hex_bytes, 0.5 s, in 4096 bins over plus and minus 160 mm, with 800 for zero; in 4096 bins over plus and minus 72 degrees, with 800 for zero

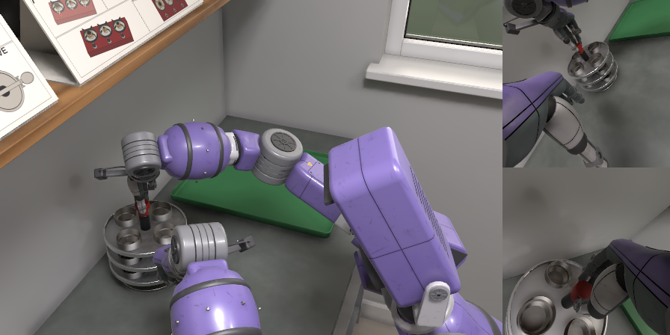R -249 749 953, -1 100 0, -21 0 98, 26, tips 15 26 124, 24 67 125, 6 68 125, -10 42 56. L -121 726 671, 0 100 0, 54 0 -84, 65, tips 15 8 124, 15 -100 126, 6 -44 74, -10 -40 66. Base. Camera 952, 0 57 82, 100 0 0

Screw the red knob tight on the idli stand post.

8068017FD7FB8016E5A9180676B81780C87380C80186280A8007F681B800800800800800800520800800800800800800800800800800800800800800800
